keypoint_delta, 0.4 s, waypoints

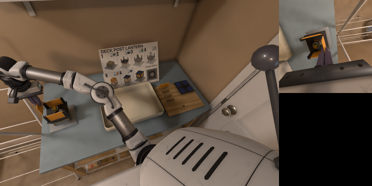R -456 598 348, 5 100 -8, -91 1 -42, 2. Base. Camera 789, 7 80 60, 100 -9 0

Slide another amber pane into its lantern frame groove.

R500511500496500498504500502 B500500500
